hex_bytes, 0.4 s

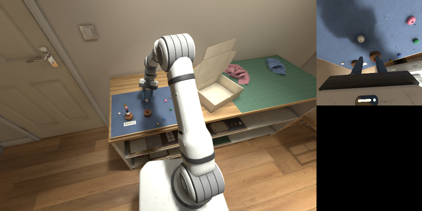R -73 583 539, -14 86 -48, 96 0 -28, 37. Camera 1456, 0 77 64, 100 0 0

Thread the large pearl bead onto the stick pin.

96471F7B07EF8087E4AA6
